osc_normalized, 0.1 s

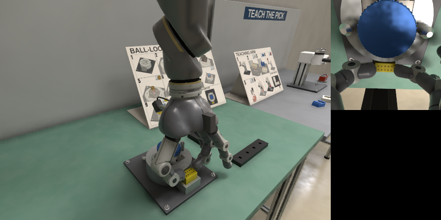R 417 -22 44, -13 0 -99, -1 -100 0, 27, tips 0 -27 157, 30 95 176, 0 23 158, -30 95 176. Base. Camera 213 205 337, 71 -56 -43, -62 -79 1

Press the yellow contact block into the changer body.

[0.000, 0.000, 0.031, 0.000, 0.000, 0.000, 0.85, 0.000, 0.000, 0.000, 0.000, 0.000, 0.000, 0.000, 0.000, 0.000, 0.000, 0.000, 0.000, 0.000, 0.000, 0.000]
